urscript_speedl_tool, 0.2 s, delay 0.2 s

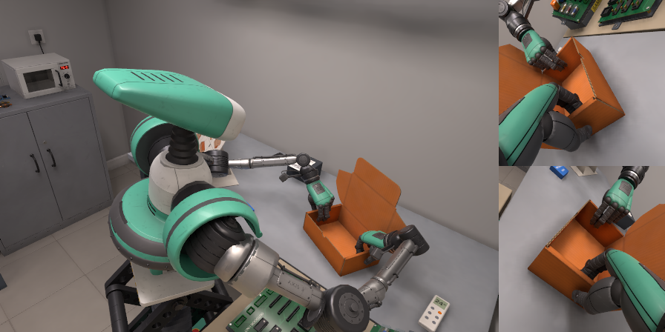R 415 795 725, 3 100 7, -43 -6 90, 4, tips 16 37 124, 22 56 123, 7 56 123, -10 43 56, -22 42 51. L 302 797 920, 19 98 -1, -43 9 90, 5, tips 16 -35 123, 23 -55 123, 6 -55 124, -11 -44 56, -22 -42 50. Base. Camera 843, 3 54 84, 100 -5 0

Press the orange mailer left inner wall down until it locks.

speedl(in_tool([-0.009, -0.001, 0.000, 0.00, 0.00, 0.00]), a=5) # right
rq_move(241) # right
set_thumb([-0.002, -0.060, 0.020]) # right
set_index([0.003, 0.031, 0.008]) # right
set_middle([0.002, 0.028, 0.008]) # right
set_ring([0.000, 0.000, 0.000]) # right
set_little([0.000, 0.000, 0.000]) # right
speedl(in_tool([-0.009, 0.000, -0.004, 0.00, 0.00, 0.00]), a=5) # left
rq_move(237) # left
set_thumb([-0.002, 0.037, 0.011]) # left
set_index([0.001, -0.016, 0.003]) # left
set_middle([0.001, -0.021, 0.005]) # left
set_ring([0.000, 0.000, 0.000]) # left
set_little([0.000, 0.000, 0.000]) # left
set_base([0.000, 0.000, 0.00])
